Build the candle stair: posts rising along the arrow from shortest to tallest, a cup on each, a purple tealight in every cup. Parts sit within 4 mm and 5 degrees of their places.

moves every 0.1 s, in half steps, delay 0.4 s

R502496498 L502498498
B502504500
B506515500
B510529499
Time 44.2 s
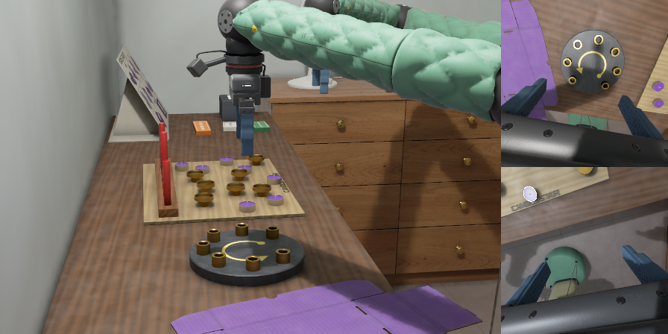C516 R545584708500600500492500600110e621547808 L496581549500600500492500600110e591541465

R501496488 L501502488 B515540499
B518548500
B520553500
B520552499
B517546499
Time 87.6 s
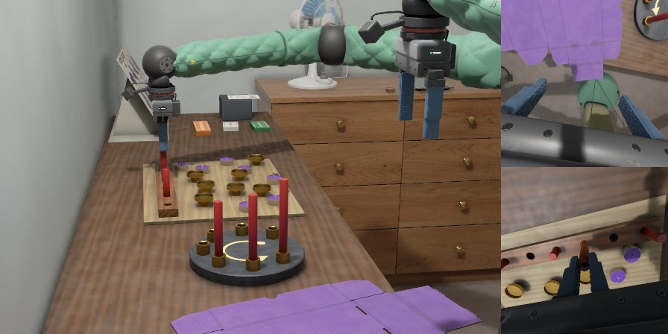C516 R444616678500600500485500599014e559555732 L561562501500600500492500600110e624538397

R523432427
R527450407
R528466399
R528476399e469490457
R532480396e467488453
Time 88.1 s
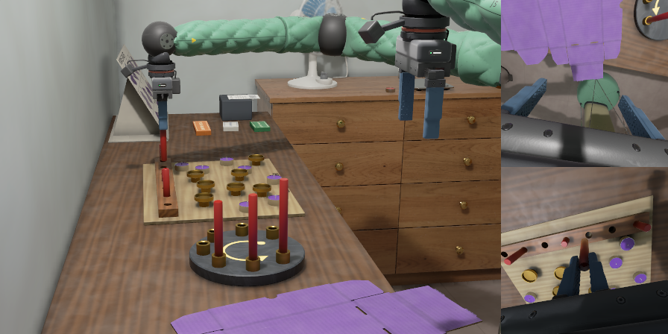C516 R446598671500600500485500599014e558547730 L561562502500600500492500600110e624538397

R532484396
R532490394
R532496394
R530498396
R530498396e466498441
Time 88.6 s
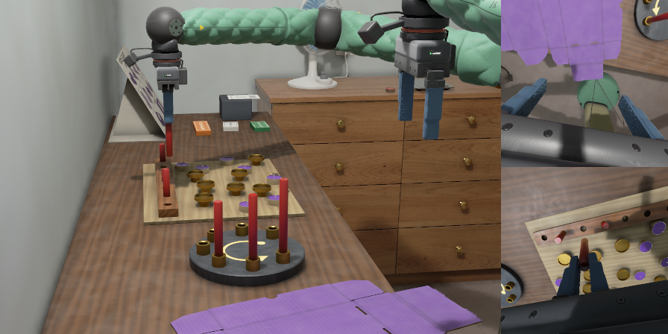C516 R453591643500600500485500599014e552542721 L561562501500600500492500600110e624538397

R530500398e465498437
R532502396e465502433
R530506398e465506429
R530508396
R530510398
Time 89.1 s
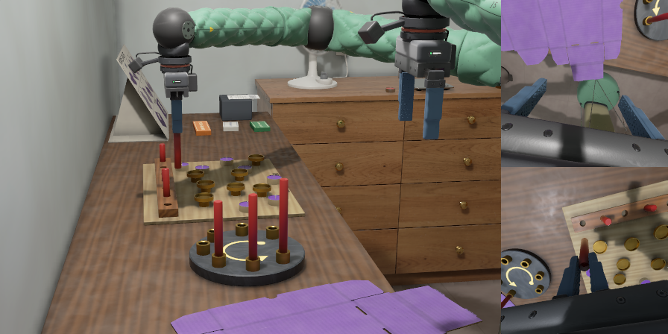C516 R461590613500600500485500599014e543541707 L561562501500600500492500600110e624538397

R532512398
R532514398
R528518403
R530522400e473514412
R527528411e478514418
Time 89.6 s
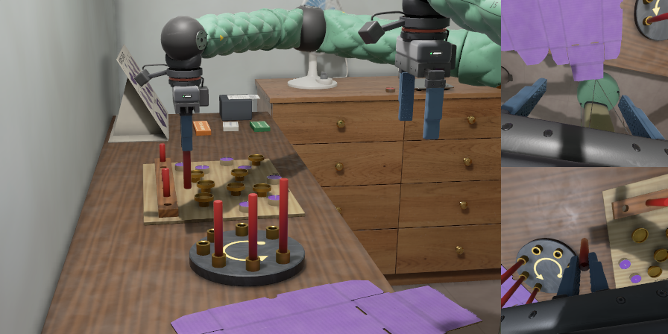C516 R469593584500600500485500599014e535542689 L561562501500600500492500600110e624538397

R524532423
R515534454
R507526485
R502512502
R502502504
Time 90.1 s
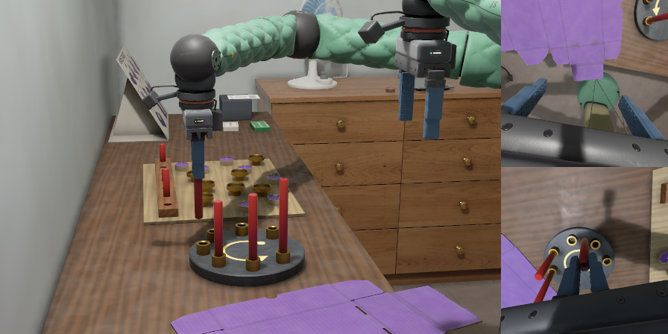C516 R476601557500600500485500599014e530544671 L561562501500600500492500600110e624538398

hold
hold
hold
R502502502
R502506502
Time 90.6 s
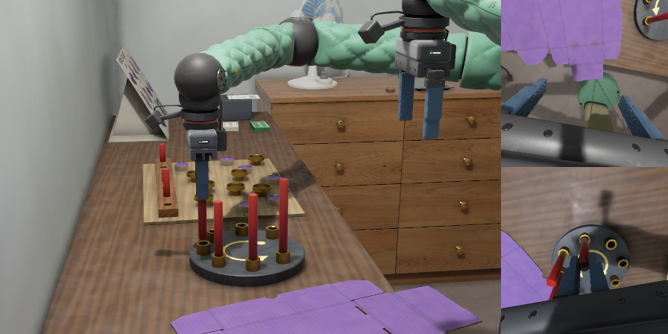C516 R477606553500600500485500599014e529546669 L561562501500600500492500600110e624537398

R500508504
R500508504
R502508502
R502508502
R502508502
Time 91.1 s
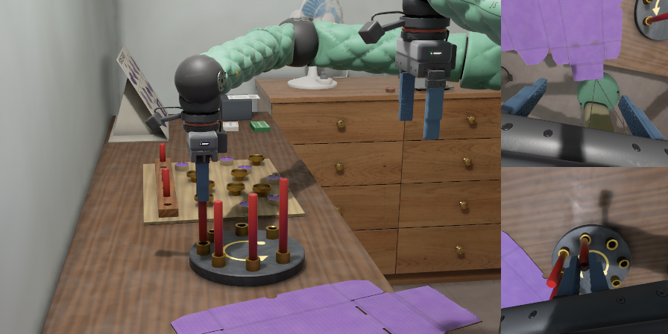C516 R477607553500600500485500599014e529547669 L561562501500600500492500600110e624537398

R502508502
R502506502
R502508502
R502508502
R502508502
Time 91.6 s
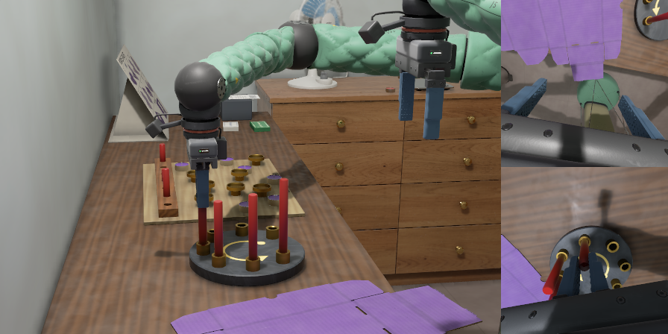C516 R477610553500600500485500599014e529549669 L561562501500600500492500600110e624537398

hold
hold
R502500502500500500526
hold
hold
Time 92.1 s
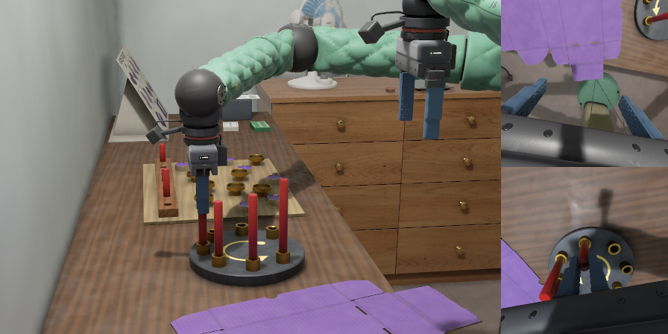C516 R477613553500600500485500599014e529550669 L561562501500600500492500600110e624537398

hold
R502492502
R502478502
R502464502
R501452506
R497446514
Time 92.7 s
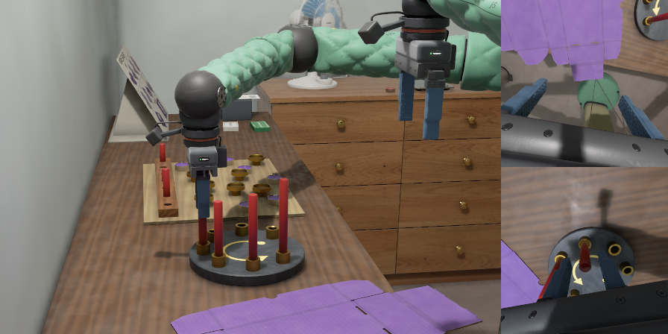C516 R477613553500600500485500599040e529550669 L561562501500600500492500600110e624537398

R488458543
R479470572
R471482593e513496553
R468490600
R468494606
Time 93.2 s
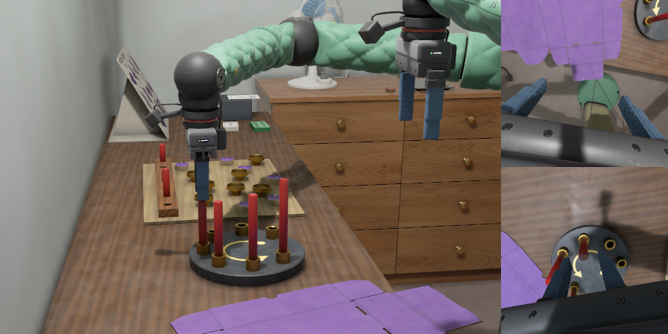C516 R476603555500600500485500599040e530545672 L561562501500600500492500600110e624537398

R470498602
R468502602
R468504604
R468506604
R468508604e518512542
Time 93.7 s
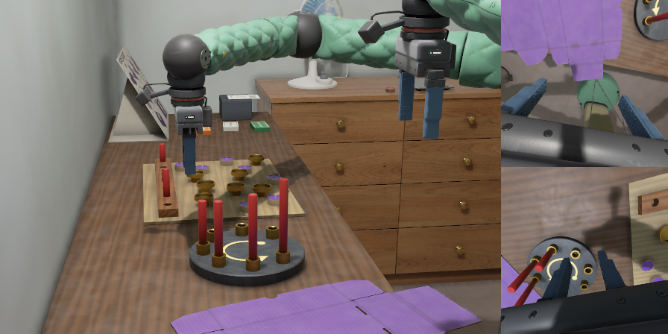C516 R468600582500600500485500599040e536544691 L561562501500600500492500600110e624538397

R468510602e518512538
R466514604e515514533
R470520598e513518527
R471524593e513518525
R481524566
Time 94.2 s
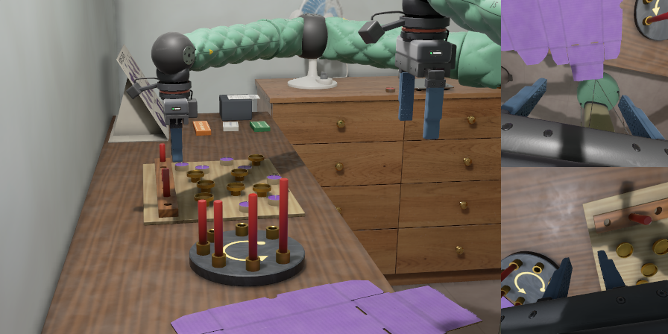C516 R458602610500600500485500599040e543547707 L561562501500600500492500600110e624537397

R490522537
R497512514
R502502504
hold
R502496502
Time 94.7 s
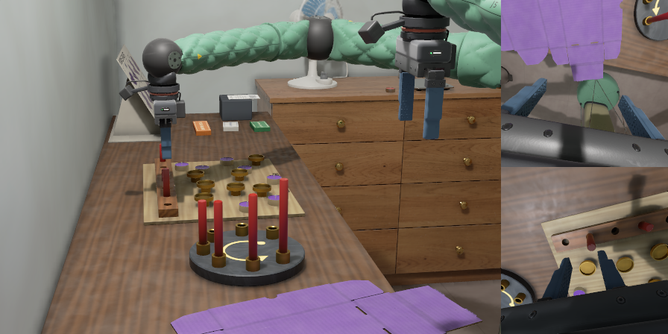C516 R451609632500600500485500599040e547550715 L561562501500600500492500600110e624538397

hold
hold
hold
R502498504
hold
hold
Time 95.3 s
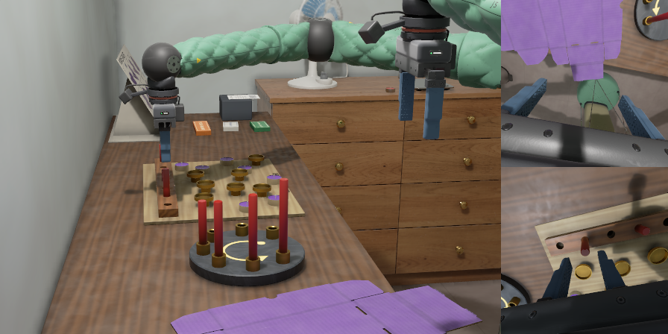C516 R451610633500600500485500599040e547550716 L561562501500600500492500600110e624538397

hold
R500508502
R500522502
R502534502
R502540502
R502536502
R502524502
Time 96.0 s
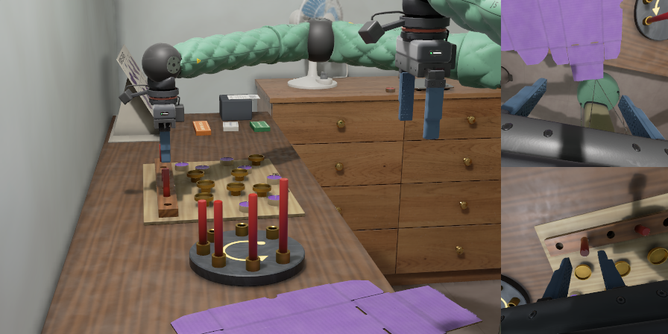C516 R450612633500600500485500599040e547552716 L561562501500600500492500600110e624538397

R502510502
hold
R502498502500500500467
hold
hold
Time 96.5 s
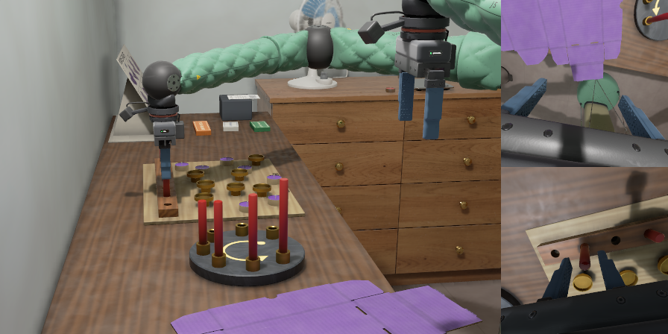C516 R450621633500600500485500599040e547555715 L561562501500600500492500600110e624538397

hold
hold
hold
R502494502
R502482502
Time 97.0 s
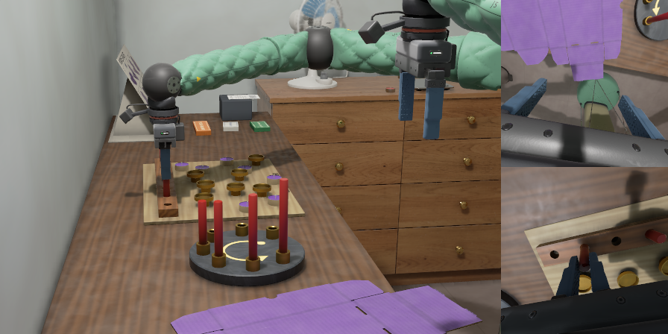C516 R450621633500600500485500599015e547555715 L561562501500600500492500600110e624538397

R502468502
R504454502
R506444495
R514448475
R527460449
R537470428e478486462
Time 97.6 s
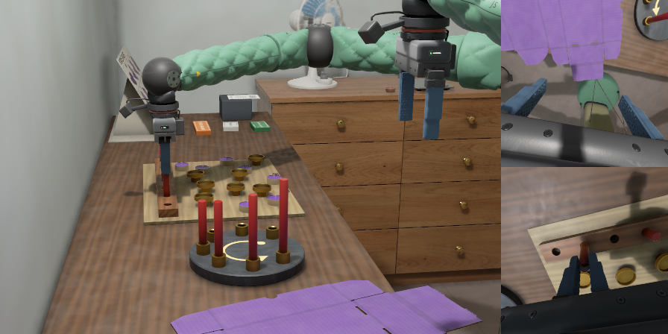C516 R451615633500600500485500599014e547553716 L561562501500600500492500600110e624538397

R542476415
R543482411
R545486413
R545488413
R545490411
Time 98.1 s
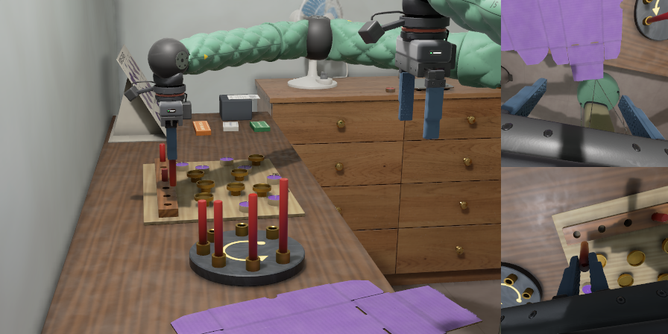C516 R458605618500600501485499599014e544548710 L561562501500600500492500600110e624538397

R545494411e474496442
R545498411
R545502413
R545506413498500500500
R539514424
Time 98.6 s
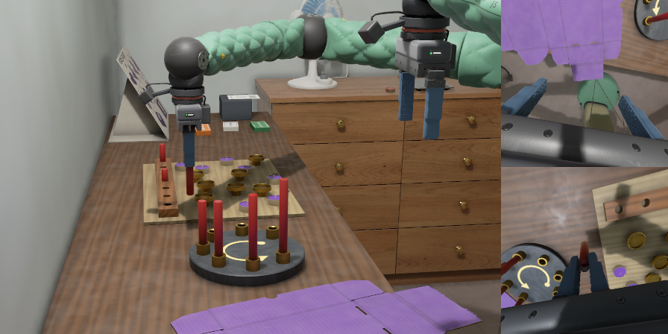C516 R470603592500600501485499599014e539546699 L561562501500600500492500600110e624538397

R530520443
R521524466
R509522489
R502512502
R502502504
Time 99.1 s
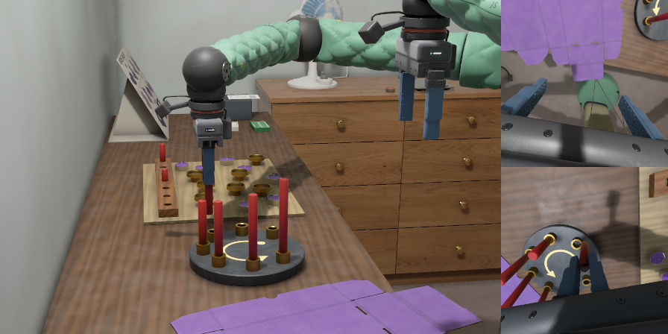C516 R480607570500600500485500599014e533547686 L561562501500600500492500600110e624538398

hold
hold
hold
R500502502
R498506502
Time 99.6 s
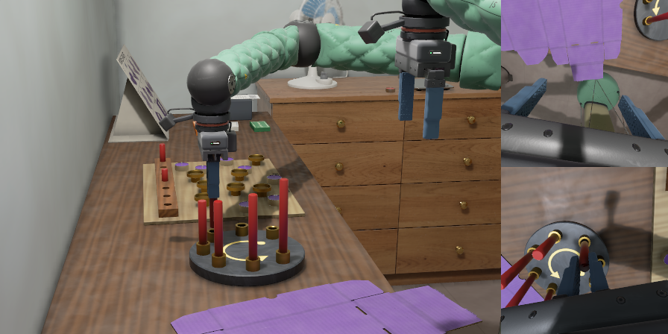C516 R481610569500600500485500599014e533549685 L561562501500600500492500600110e624538398

R500508502
R502508502
R502508502
R502508502
R502508502
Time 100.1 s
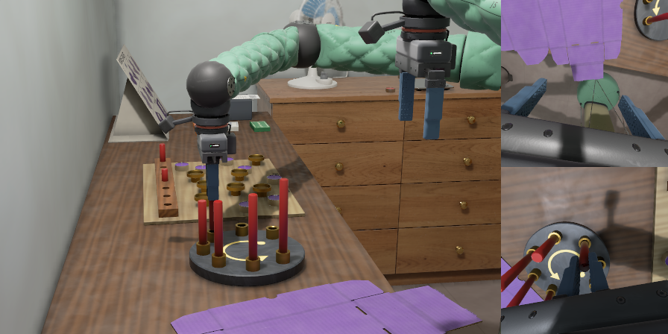C516 R481612569500600500485500599014e533550684 L561562501500600500492500600110e624538398

R502508502
R502508502
R502508502
R502506502
R502506502
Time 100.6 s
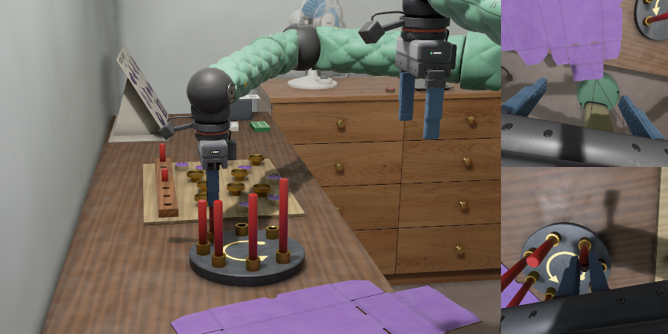C516 R481615569500600500485500599014e533552684 L561562501500600500492500600110e624538398

hold
hold
R500498502500500500526
Re497498488
hold
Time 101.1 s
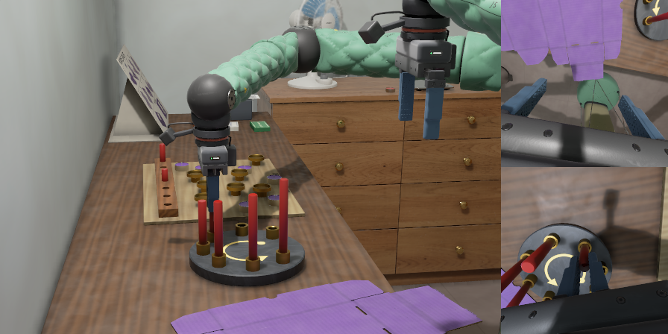C516 R481617569500600500485500599014e533553684 L561562501500600500492500600110e624538398

R502498502
hold
hold
R502494504
R502480502
R502464502
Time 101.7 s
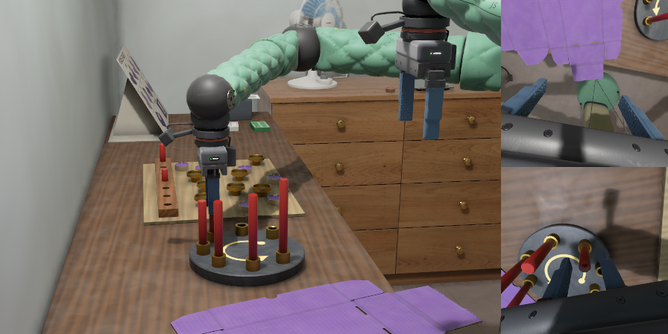C516 R481618569500600500485500599040e533552684 L561562501500600500492500600110e624538398

R501454506
R498450516
R488458543500502500500
R479472574500504500500
R473484595500506500500
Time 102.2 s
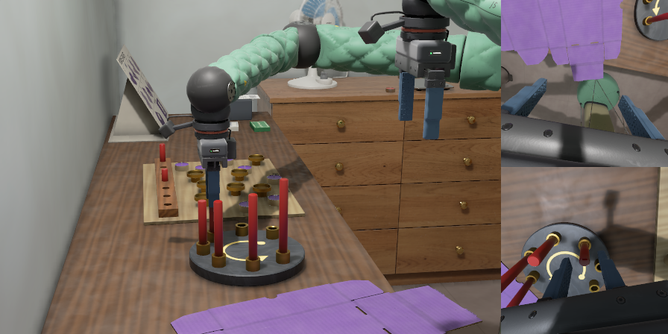C516 R481612569500600500485500599040e533549684 L561562501500600500492500600110e624538398

R472488603500506500500
R470492606500506500500
R470494602500506500500e523502550
R470496602500506500500
R470496606500506500500
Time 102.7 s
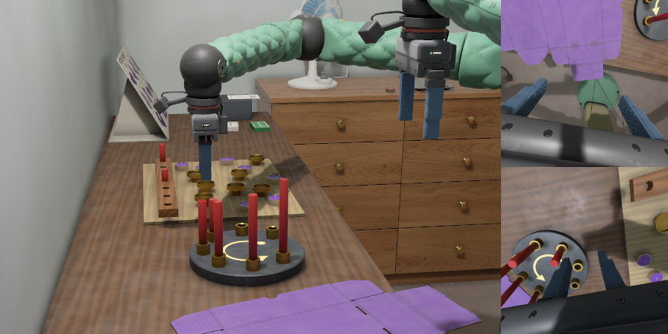C516 R475605589500600500489500599040e539547699 L561562501500600500492500600110e624538398

R472498603500504500500
R471498608500506502500
R471500608500506502500e524504538
R472502603500506500500
R470500606500506500500
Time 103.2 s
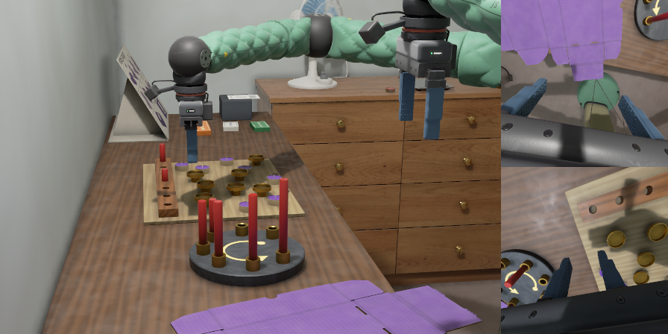C516 R465604620500600500494500600040e547548715 L561562501500600500492500600110e624538397

R470502602500506500500
R470502602
R470504606502506500500
R470504604502506500500e511504513
R470506604500506500500
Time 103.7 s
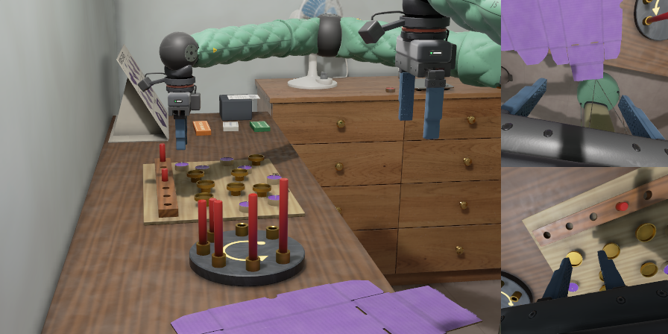C516 R458605646500600499500501600040e556549727 L561562501500600500492500600110e624538397

R472506603500506502500
R472508605500506502500
R472508599500506500500
R470510600502506500500
R472514597502506502500e493508493
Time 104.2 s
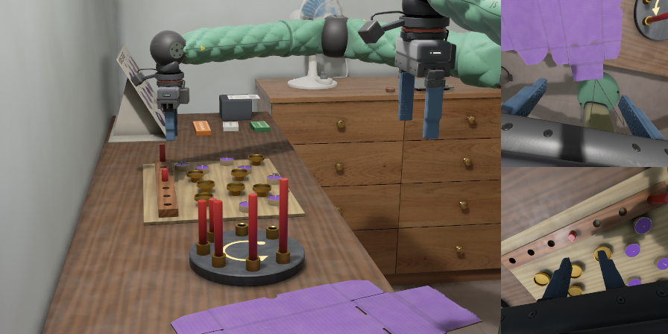C516 R448608678500600500506500600040e562551735 L561562501500600500492500600110e624538397

R475516589
R483516566500504502500
R492518537
R498510516
hold
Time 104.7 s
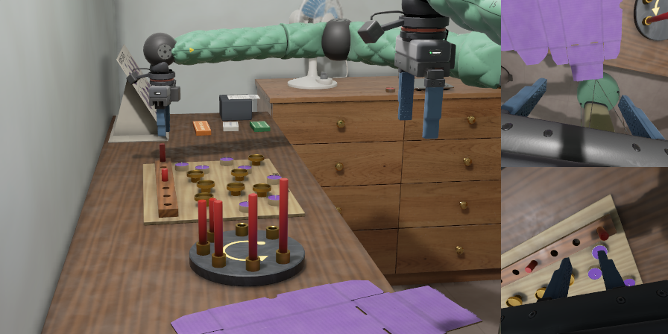C516 R441612702500600500510500600040e563553737 L561561502500600500492500600110e624538397

hold
hold
hold
hold
R502496498
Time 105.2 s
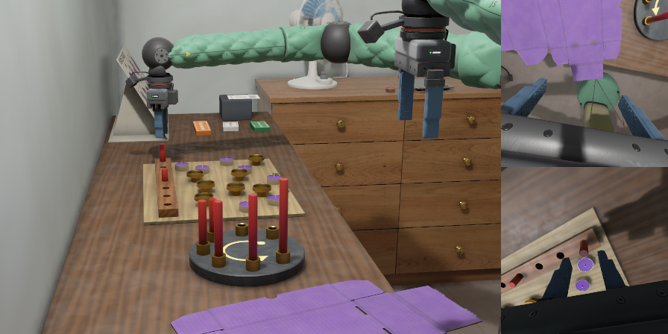C516 R439615708500600500511500599040e564554737 L561562502500600500492500600110e624538397

R502496496
hold
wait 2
R504508500
R504522500
R502532500
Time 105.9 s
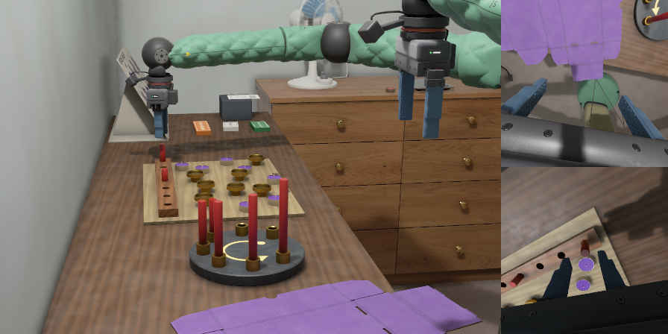C516 R439615707500600500511500599040e563554737 L561562502500600500492500600110e624538397

R502538500
R502532500
R502524500
hold
R504498500
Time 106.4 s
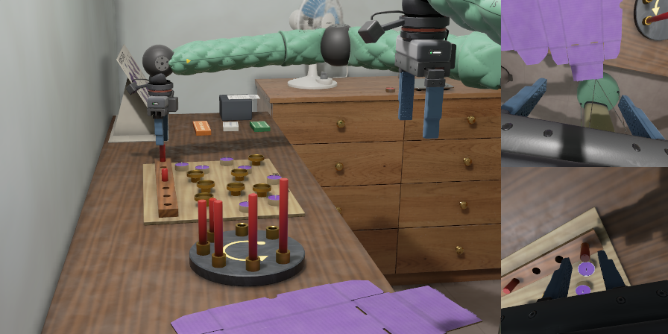C516 R439622707500600500511500599040e563557737 L561562502500600500492500600110e624538397

R504496500500500500467
hold
hold
hold
R502494498
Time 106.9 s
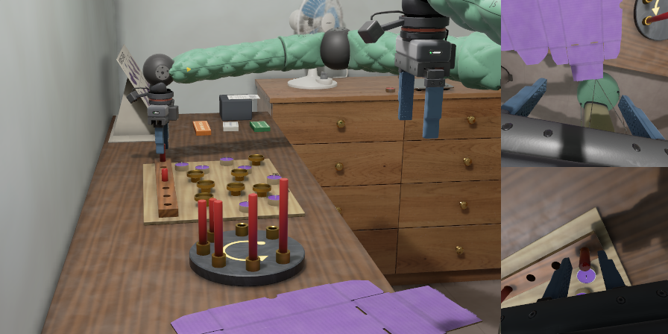C516 R439625707500600500511500599039e563559737 L561561502500600500492500600110e624538397

R502480498
R502464500
R502448500
R505442491
R515450468
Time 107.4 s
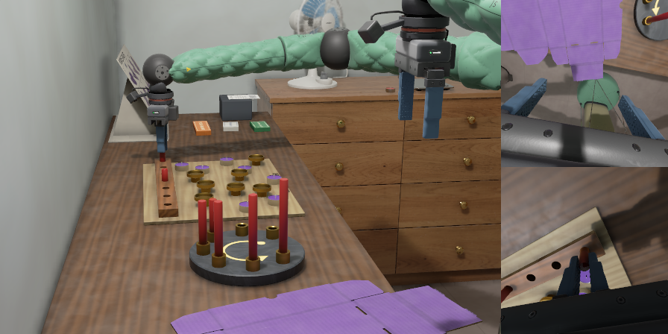C516 R439624707500600500511500599014e563558736 L561562502500600500492500600110e624538397

R527464445e491482491
R534474422e491488491
R541480409e489494489
R543484405
R544486403
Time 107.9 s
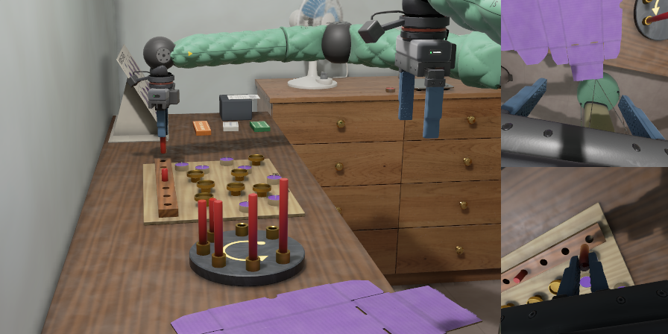C516 R442612701499600500511500599014e564553738 L561561502500600500492500600110e624538397

R543486405
R543490405
R542490403
R543490405
R542492403e473492469
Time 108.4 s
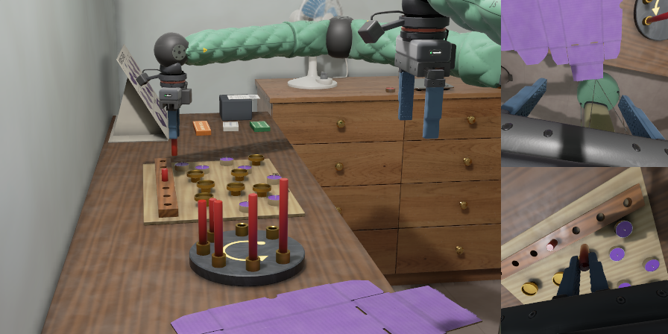C516 R453609675499600500511500599014e564551737 L561561501500600500492500600110e624538397

R544494403e471496467
R543492405e468502463
R544494403e468500461
R543496405e463500453
R541494405e463500451
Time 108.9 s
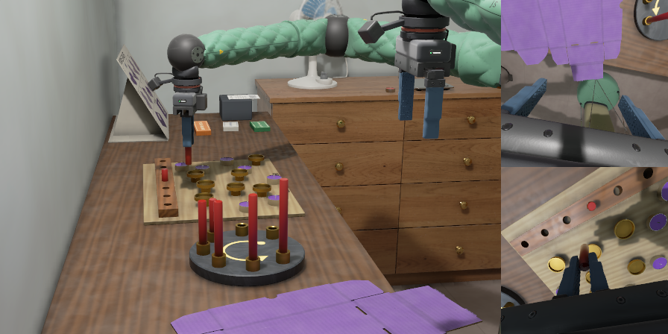C516 R464607649499600500511500599014e560549732 L561562501500600500492500600110e624537397

R543496407e463502449
R545496405e463504448
R543498405e462500444
R543500405
R543502407
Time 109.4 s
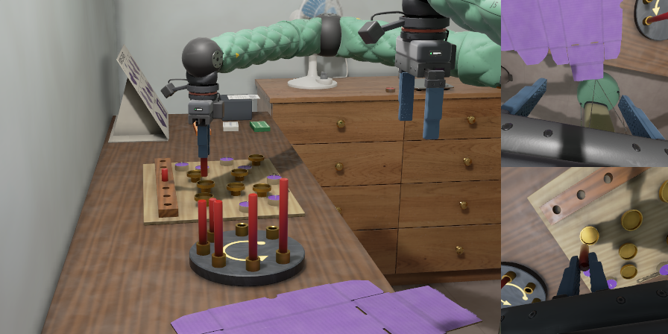C516 R475607622500600500511500599014e552548723 L561562501500600500492500600110e624538397

R541502409
R543504407
R543508409
R536516422e469510437
R526520443e477508448
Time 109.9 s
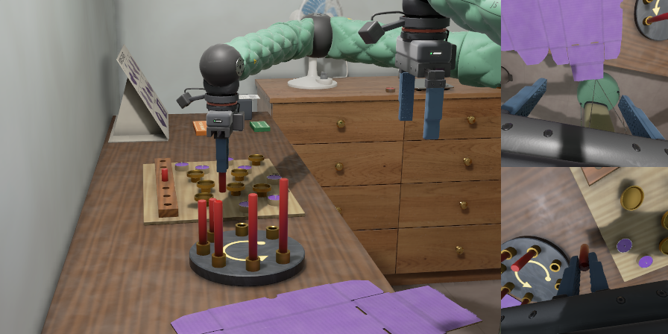C516 R487607595500600500511500599014e543547708 L561562501500600500492500600110e624538397

R517524470
R507524493
R502514502
R502502502500500500500
hold
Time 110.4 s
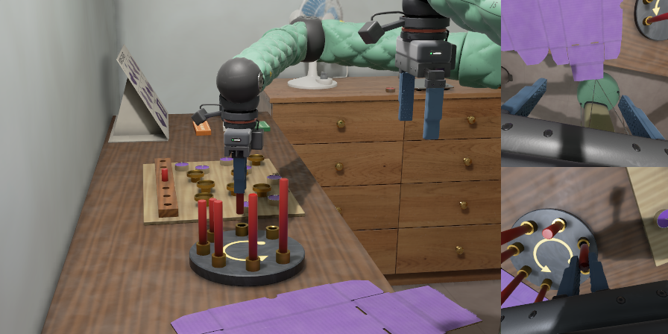C516 R495613576500600500511500599014e537549696 L561562501500600500492500600110e624538398

hold
hold
hold
R501498506
R501498508
